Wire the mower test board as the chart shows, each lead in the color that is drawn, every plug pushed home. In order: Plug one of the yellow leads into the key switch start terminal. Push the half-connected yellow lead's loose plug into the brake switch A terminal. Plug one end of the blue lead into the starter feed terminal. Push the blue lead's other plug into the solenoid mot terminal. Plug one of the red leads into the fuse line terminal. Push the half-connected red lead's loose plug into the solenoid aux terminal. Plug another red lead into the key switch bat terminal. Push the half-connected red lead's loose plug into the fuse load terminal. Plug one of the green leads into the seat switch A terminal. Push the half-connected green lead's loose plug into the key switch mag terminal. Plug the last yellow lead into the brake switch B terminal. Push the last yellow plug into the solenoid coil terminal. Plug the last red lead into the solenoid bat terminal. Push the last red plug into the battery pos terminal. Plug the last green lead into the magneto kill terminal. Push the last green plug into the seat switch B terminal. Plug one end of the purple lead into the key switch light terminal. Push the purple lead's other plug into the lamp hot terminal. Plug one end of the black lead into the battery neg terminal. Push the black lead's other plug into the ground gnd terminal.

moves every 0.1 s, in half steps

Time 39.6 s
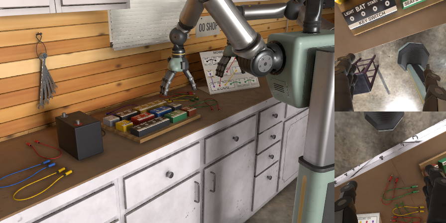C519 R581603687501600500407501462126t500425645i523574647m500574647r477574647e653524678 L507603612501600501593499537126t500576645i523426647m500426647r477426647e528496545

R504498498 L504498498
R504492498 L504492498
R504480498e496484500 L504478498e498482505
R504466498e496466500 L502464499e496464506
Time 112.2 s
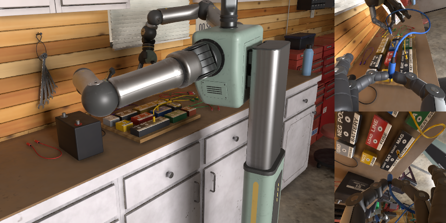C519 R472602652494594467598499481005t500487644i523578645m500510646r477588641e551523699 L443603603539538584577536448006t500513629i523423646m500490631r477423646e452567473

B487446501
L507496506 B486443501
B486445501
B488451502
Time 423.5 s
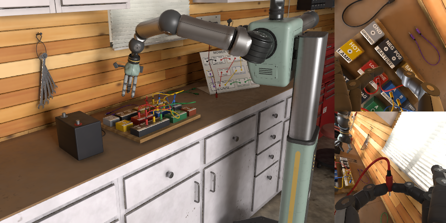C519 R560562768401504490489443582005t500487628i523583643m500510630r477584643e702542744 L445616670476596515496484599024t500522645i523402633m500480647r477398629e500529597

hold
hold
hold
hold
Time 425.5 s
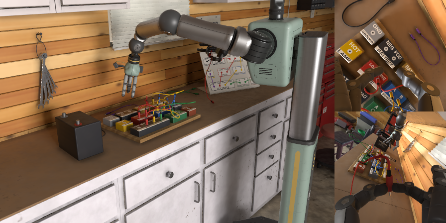C519 R559594752424523440440441554005t500487628i523583643m500510630r477584643e685551758 L445617670476596515496484599024t500522645i523402633m500480647r477398629e500529596

R496544469507472491500 L531486507503504503500
R496542465506472493500 L556478516507506506500
R495540461506472493500 L579472524509506507500
R493536451507476491500 L598466529510508509500
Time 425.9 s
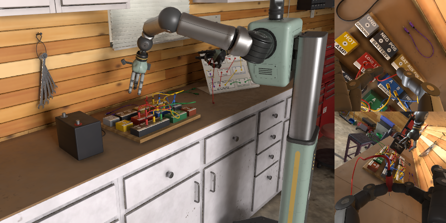C519 R558604745439530426427443537005t500487628i523583643m500510630r477584643e674558763 L456612674473594520501479598024t500522645i523402633m500480647r477398629e500526591

R491534437505476491500 L615464533513510510500
R490530422504476494500 L620464535513512510500
R488528412505478496500 L622466534513512510500
R486526407505478496500e450518510 L624470534511510511500e513472521
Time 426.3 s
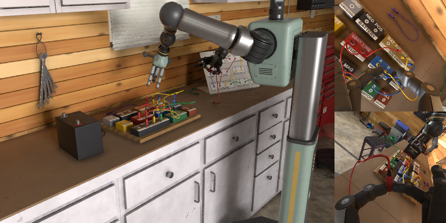C519 R556611729455535418419445522005t500487628i523583643m500510630r477584643e664564766 L482605683467589532511470595024t500522645i523402633m500480647r477398629e502521588

R486524408502480495500 L623474532511508511500e516470534
R488520418502482495500 L623476532511510511500e519472546
R490518428501484497500 L625478531510510509500e526470558
R493512447501488497500 L625480531510508509500
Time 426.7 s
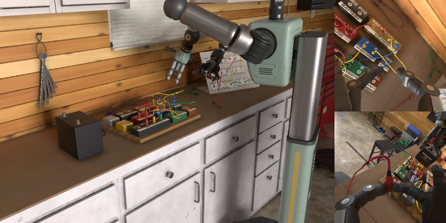C519 R554616713467537413415448510005t500487628i523583643m500510630r477584643e654568767 L505600689463584540519465592024t500522645i523402633m500480647r477398629e506514598

R496508465 L626482528511508511500
R500502483502498499500 L626486528511508511500
L623494527508508510500e580450595
L605504524507506508500e585454586
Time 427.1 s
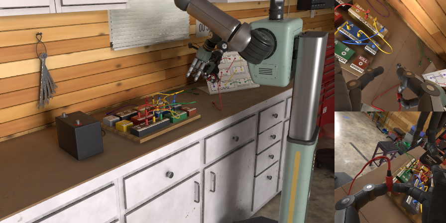C519 R553618707471538412415448506005t500487628i523583643m500510630r477584643e652569768 L533597696460578548527460587024t500522645i523402633m500480647r477398629e520505617

L584512520505504507500e570478575
R498498496 L555516512503504503500
L530514505
L511510500
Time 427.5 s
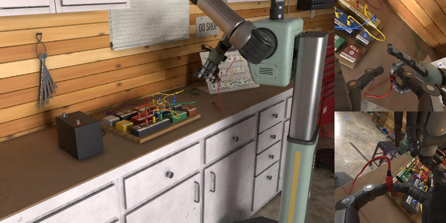C519 R553618707471538412415448506005t500487628i523583643m500510630r477584643e651569768 L550600701458575552532458585024t500522645i523402633m500480647r477398629e531502630

hold
hold
L503496497
hold
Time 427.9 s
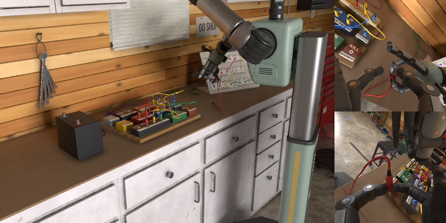C519 R553618707471538412414449506005t500487628i523583643m500510630r477584643e651569768 L550601701459575552532458585024t500522645i523402633m500480647r477398629e531503630

hold
R499498498
R497500499 L498498496
hold
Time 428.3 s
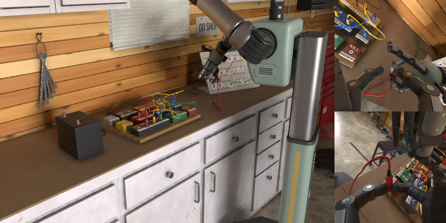C519 R553618707471538412415448506005t500487628i523583643m500510630r477584643e651569768 L549601701459575552532458585024t500522645i523402633m500480647r477398629e531503630

hold
hold
L504504500
L506512504499500498500
L510520509498500496500
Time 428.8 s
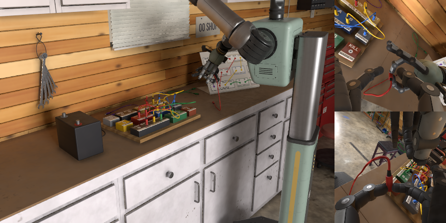C519 R553618707471538412415448506005t500487628i523583643m500510630r477584643e651569768 L550602702459575552531458585024t500522645i523402633m500480647r477398629e531504631

L513526512496502495500
L518532512
L522532511498502496500
L520526507
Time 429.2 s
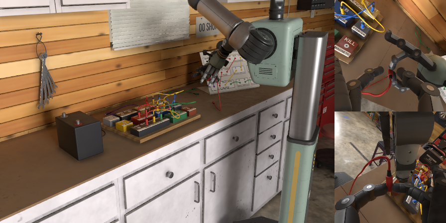C519 R553618708471538412414449506005t500487628i523583643m500510630r477584643e651569768 L554609705462577551531459586024t500522645i523402633m500480647r477398629e532508637

L516518502499500498500t500498500m500502500
L512512497t500498499m500503499
L507506497t500493498i500498498m500511497r500503503
Lt500499500i500496496m500501500r500499500
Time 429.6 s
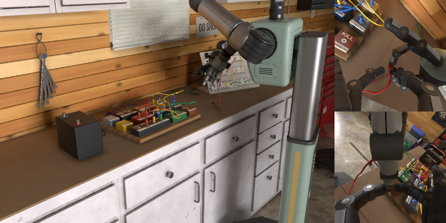C519 R553618707471538412415448506005t500487628i523583643m500510630r477584643e651569768 L556612706462578550531459586018t500519644i523402633m500484646r477398629e534511639

Lt500495499i500497497m500506498r500502502
Lt500501501i500495495m500498502r500499499
Lt500498501m500502501
Lt500497501
Lm500504500
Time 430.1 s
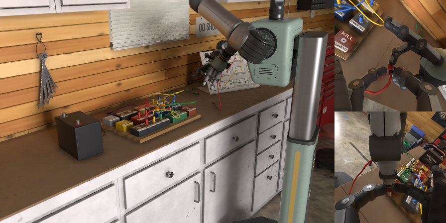C519 R553618707471538412415448506005t500487628i523583643m500510630r477584643e651569768 L556612706462578550531459586011t500516645i523402633m500487646r477400632e534511640

Lt500495500m500504500
Lt500499500m500504500
Lt500494498i500496496m500508497r500498498
Lt500485493i500499499m500522489r500501501
Lt500477487i500502501m500533479r500504503
